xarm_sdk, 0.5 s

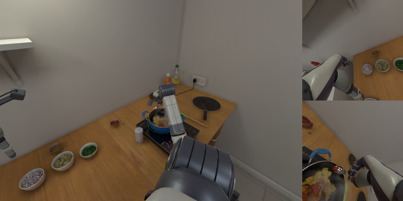R 346 -719 1031, -10 -40 -91, 84 -52 13, 2, tips 15 39 125, 24 55 125, 6 55 126, -11 43 57, -22 41 52. L 619 -83 1167, 0 0 -100, -100 0 0, 96, tips 15 12 123, 21 -106 124, 4 -106 125, -13 -107 122, -28 -104 102. Base. Head -63 33. Camera 91 -79 1499, 38 -75 -55, -89 -46 0
right.set_servo_cartesian([346.0, -718.9, 1031.4, 171.6, 22.6, 55.3])
right.set_gripper_position(14)
right.move_thumb(14.8, 38.6, 124.7)
right.move_index(23.8, 55.4, 125.2)
right.move_middle(6.1, 55.1, 125.6)
right.move_ring(-10.5, 42.8, 57.0)
right.move_little(-21.9, 41.2, 51.9)
left.set_servo_cartesian([618.9, -83.4, 1166.5, 179.9, -0.1, -89.9])
left.set_gripper_position(850)
left.move_thumb(15.1, 12.0, 123.1)
left.move_index(21.1, -105.7, 124.2)
left.move_middle(4.0, -106.2, 125.3)
left.move_ring(-12.5, -106.9, 121.6)
left.move_little(-28.1, -104.4, 102.2)
base.move(0.0, 0.0, 0.0)
head.move(-62.9, 33.1)

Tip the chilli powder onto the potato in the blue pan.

right.set_servo_cartesian([293.8, -725.9, 1040.5, 171.1, 43.3, 55.1])
right.set_gripper_position(0)
right.move_thumb(14.8, 48.3, 121.6)
right.move_index(23.1, 51.7, 123.7)
right.move_middle(5.5, 49.6, 122.7)
right.move_ring(-10.7, 43.0, 56.8)
right.move_little(-21.4, 40.8, 52.2)
left.set_servo_cartesian([618.8, -83.4, 1166.7, 180.0, 0.0, -90.0])
base.move(0.1, 0.0, 0.0)
